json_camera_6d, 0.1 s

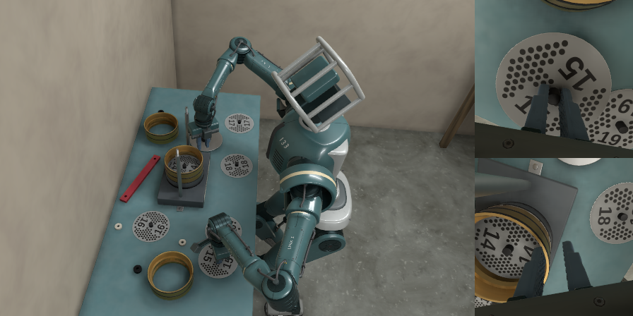R -136 -51 1646, -7 67 74, 89 -28 35, 23. L -67 346 1437, -6 67 74, -28 -72 63, 14. Base. Camera 1353, 5 -67 -74
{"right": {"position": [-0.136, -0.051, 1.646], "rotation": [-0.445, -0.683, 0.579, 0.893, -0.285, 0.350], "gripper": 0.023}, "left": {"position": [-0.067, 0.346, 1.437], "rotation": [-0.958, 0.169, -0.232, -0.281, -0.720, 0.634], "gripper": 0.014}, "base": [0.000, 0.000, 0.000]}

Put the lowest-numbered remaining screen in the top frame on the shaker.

{"right": {"position": [-0.118, -0.085, 1.672], "rotation": [-0.444, -0.683, 0.580, 0.893, -0.285, 0.348], "gripper": 0.023}, "left": {"position": [-0.075, 0.293, 1.450], "rotation": [-0.958, 0.169, -0.231, -0.280, -0.720, 0.635], "gripper": 0.000}, "base": [0.000, 0.000, 0.000]}
